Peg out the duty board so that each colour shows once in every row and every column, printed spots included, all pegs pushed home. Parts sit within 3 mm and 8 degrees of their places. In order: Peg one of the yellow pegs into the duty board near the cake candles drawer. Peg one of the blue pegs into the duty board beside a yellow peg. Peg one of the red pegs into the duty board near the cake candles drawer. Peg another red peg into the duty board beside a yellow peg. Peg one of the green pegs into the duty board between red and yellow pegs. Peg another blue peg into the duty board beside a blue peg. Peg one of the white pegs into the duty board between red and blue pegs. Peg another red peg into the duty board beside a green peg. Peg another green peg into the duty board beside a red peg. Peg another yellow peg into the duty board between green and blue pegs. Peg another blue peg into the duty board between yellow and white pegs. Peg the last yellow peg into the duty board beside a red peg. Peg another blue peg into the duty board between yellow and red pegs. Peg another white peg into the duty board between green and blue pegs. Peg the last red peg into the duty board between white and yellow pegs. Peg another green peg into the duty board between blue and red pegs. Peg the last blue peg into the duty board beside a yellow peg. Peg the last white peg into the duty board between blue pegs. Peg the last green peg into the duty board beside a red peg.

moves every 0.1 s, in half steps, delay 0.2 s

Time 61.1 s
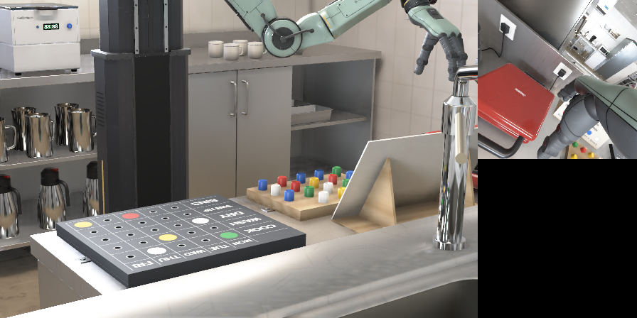C514 R624564744500600500558500419115t519487648i527625649m505626650r484626645e526545763

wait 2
Ri501500500m501500500r500488501
Ri502500500m502500500r500451492
Ri503500500m502500500r502430465
Rm502500500r503441438
Rr504473445
hold
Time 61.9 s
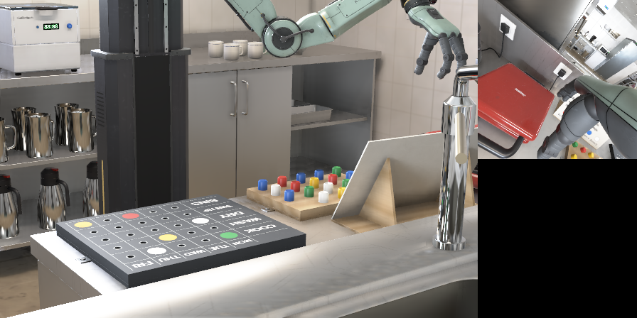C514 R624564744500600500558500419115t519487648i530625649m507626650r484562624e526545763

Rr500500491
Ri500499500
R491500491500502500500t500504501i500494501m500496500
R479502479500508500500t500507501i500491501m500493500
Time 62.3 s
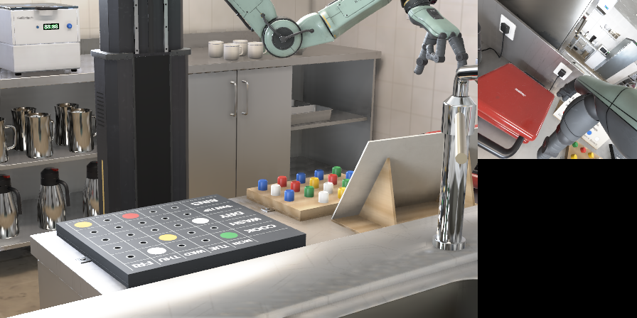C514 R624564744500600500558500419115t519487647i530625649m508626650r487549580e526545763

R466506465500512500500t500510501i500489500m500490500
R455510453500516500500t500510500i500489500m500489500
R450510446500518500500t500510500i500490500m500489500
R448510447501518502500t500510500i500490500m500489500
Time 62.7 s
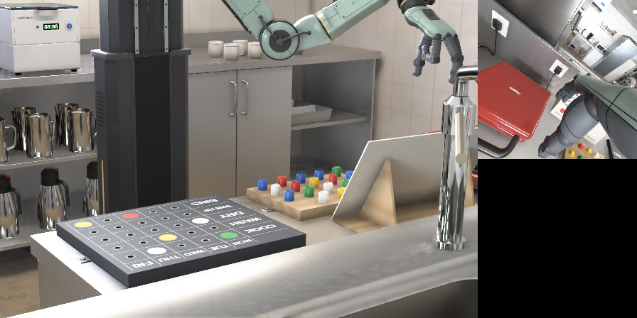C514 R619565739500600500553500415100t520496649i530613650m508617650r487549580e522548760

R451512448501518502500t500511500i500490500m500490500
R451512448498518501500t500511500i500489500m500489500
R452514450498518501500t500511500i500489500m500489500
R451514448500518500500t500510500i500489500m500489500
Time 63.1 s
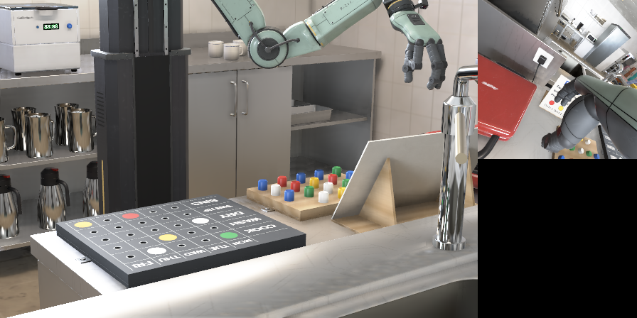C514 R608567727500600501540500408073t520509649i530600650m508603650r487549580e516553756

R449516449501518502500t500510500i500489500m500489500
R451516448499518503500t500509500i500490500m500489500
R454518449498518501500t500509500i500495500m500494500
R453520452498518501500t500509500i500496500m500495500
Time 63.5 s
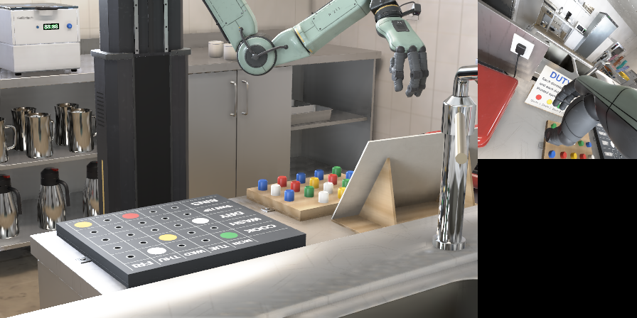C514 R596571715500600501527501404046t520522649i530586650m508589650r487549580e509556753

R452522450498518501500t500503500m500496500
R452522450500516500500i500499500m500499500
R453524452500516500500t500506499i500497499m500496499r500500499
R455528451498518501500t500502500i501500500m500499500r499500500
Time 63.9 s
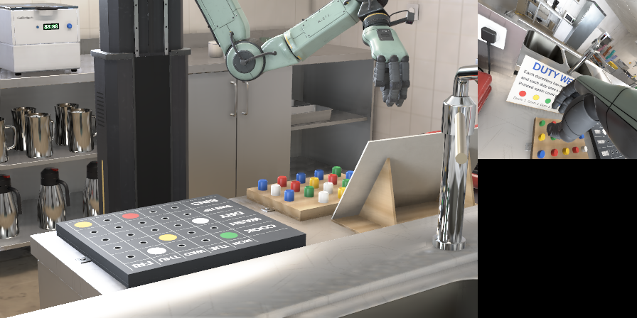C514 R586575704500600500514500401032t520530649i530581650m508582650r487549580e503559750

R455532453499518503500t500503499i500499499m500498499r500500499
R456534454501518502500t500499500i500501500m500501500r500500501
R457538456500518500500i500501500
R457540456498518501500
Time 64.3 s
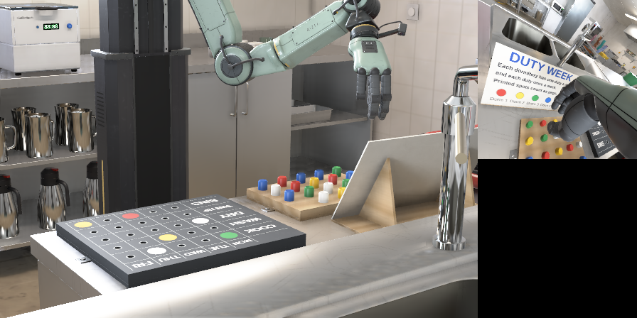C514 R576582693500600500500500400028t520533648i531579649m508580649r486549579e497562747

R461544459498518501500
R465548463500518500500
R469554466500518500500
R473560471498518501500
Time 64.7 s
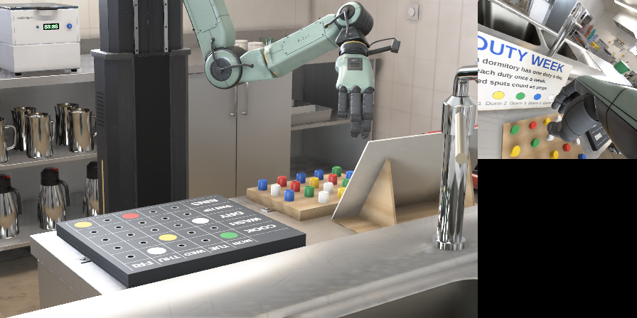C514 R566591684500600501486501401029t520532648i531580650m508581649r487549580e492563746

R478564477497514499500
R483566484
R489558490
R494544496
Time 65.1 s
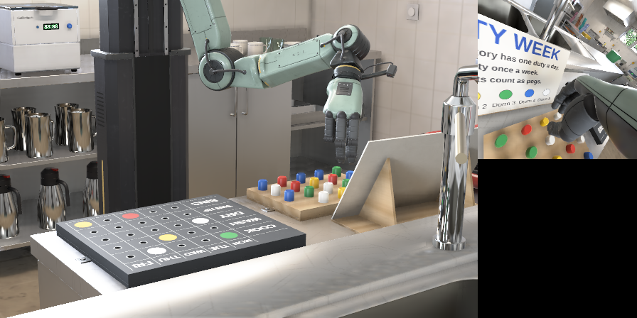C514 R561605678500600500475500403029t520532648i531580650m508581649r487549580e488564746

R497526499500500500500
hold
hold
hold
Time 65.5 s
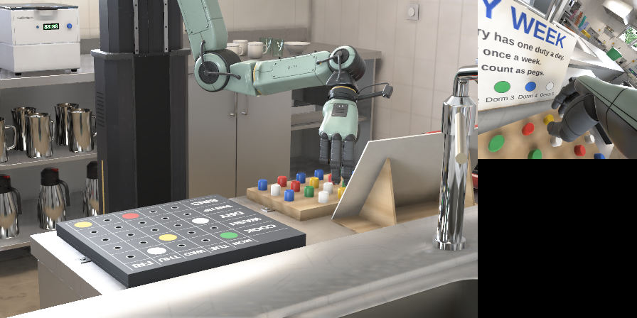C514 R560613677500600500475500403029t520532648i531580650m508581649r487549580e487565746

hold
R502510499
R502520499
R502522499
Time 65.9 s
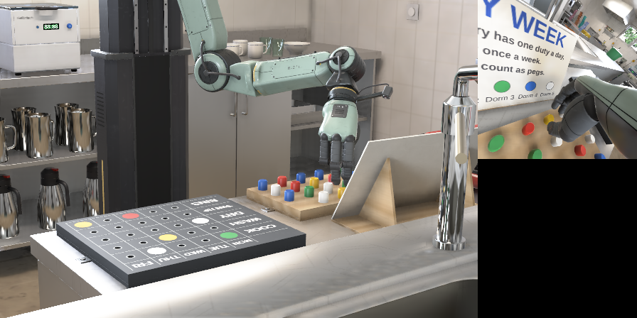C514 R560614677500600500475500403029t520532648i531580650m508581649r487549580e487565746

R500522500t500501500i500499500m500499500
R500522500t500504500i500496500m500496500
R500520500
R500512500t500504500i500496500m500496500
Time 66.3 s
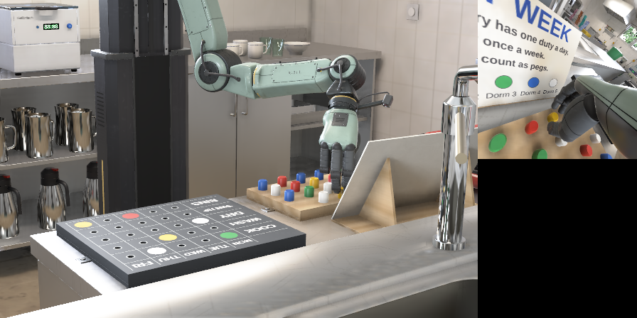C514 R560619677500600500475500403027t520533648i531579650m508580649r487549580e487565746

Rt500503500i500496500m500496500
Rt500503500i500496500m500496500
Rt500503500i500496500m500496500
Rt499503500i500496500m500496500
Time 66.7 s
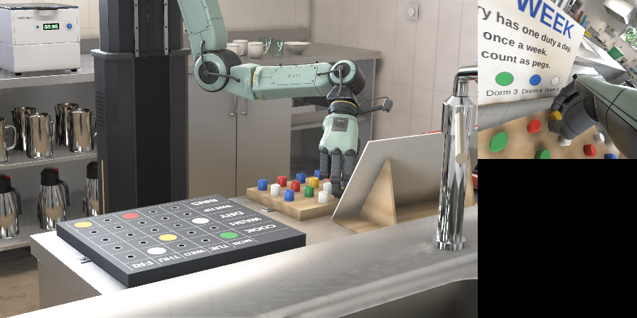C514 R560621677500600500475500403017t520538648i531574650m508574650r487549580e487565746

Rt499498500i500496500m500501500
Rt499500500i499500500m501500500
Rt501509498i499497499m500496499r500500498
Rt502517495i499493497m500492497r500500496
